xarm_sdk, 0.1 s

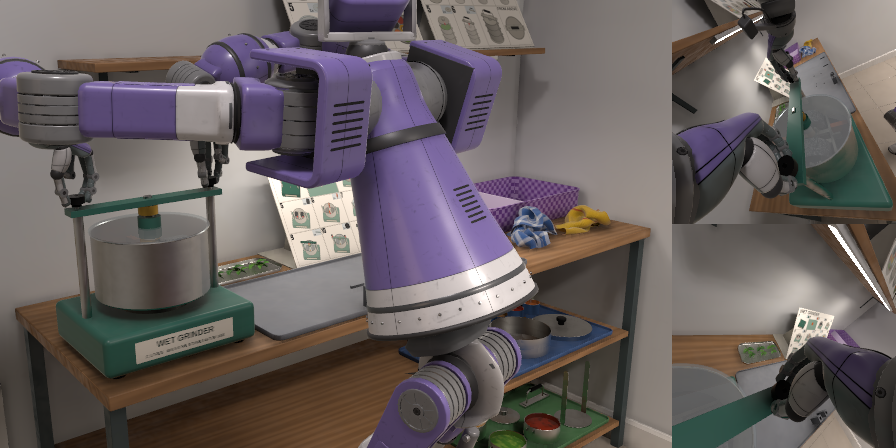R 469 -22 315, 1 -1 -100, 46 -89 1, 25, tips 14 25 125, 24 64 126, 6 66 125, -10 43 56. L 529 240 316, 0 -1 -100, -18 98 -1, 25, tips 14 -25 124, 24 -66 126, 6 -65 125, -10 -43 56. Base. Camera -653 978 610, 60 -76 -26, -78 -62 0
right.set_servo_cartesian([469.4, -22.1, 315.1, 179.5, -0.1, 27.6])
right.set_gripper_position(225)
right.move_thumb(14.5, 24.8, 124.5)
right.move_index(23.6, 64.2, 125.6)
right.move_middle(6.2, 66.3, 125.2)
right.move_ring(-9.9, 43.3, 56.2)
left.set_servo_cartesian([529.4, 240.3, 315.6, -179.7, 0.1, -169.4])
left.set_gripper_position(225)
left.move_thumb(14.5, -24.8, 124.4)
left.move_index(23.9, -65.7, 125.6)
left.move_middle(5.8, -64.8, 125.5)
left.move_ring(-9.9, -43.0, 55.6)
base.move(0.0, 0.0, 0.0)

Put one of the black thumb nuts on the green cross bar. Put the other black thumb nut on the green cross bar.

right.set_servo_cartesian([469.7, -20.7, 315.3, 180.0, -0.1, 32.9])
right.set_gripper_position(237)
right.move_thumb(14.4, 23.8, 124.5)
right.move_index(23.6, 65.7, 125.6)
right.move_middle(6.1, 67.7, 125.2)
right.move_ring(-9.9, 43.3, 56.1)
left.set_servo_cartesian([527.6, 241.6, 315.6, -180.1, -0.2, -164.0])
left.set_gripper_position(237)
left.move_thumb(14.4, -23.8, 124.4)
left.move_index(23.8, -66.7, 125.7)
left.move_middle(5.1, -65.1, 125.4)
left.move_ring(-9.9, -42.6, 55.8)
base.move(0.0, -0.2, 0.0)
